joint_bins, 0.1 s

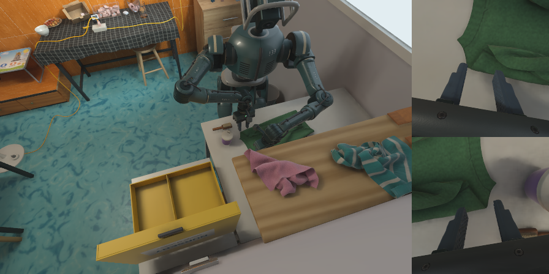R joints 96 31 -109 129 70 -72 81, 346 -65 830, 21 8 -97, 37 -93 0, 38. L joints 78 11 -83 74 83 -92 -96, 493 7 829, -9 -3 -100, -38 93 1, 37. Torso joints 320. Base. Camera 921 -278 1730, -50 0 -86, 4 100 -3

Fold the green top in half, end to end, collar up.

125 128 122 127 120 133 130 88 126 125 124 122 127 133 126 86 130 128 128 128
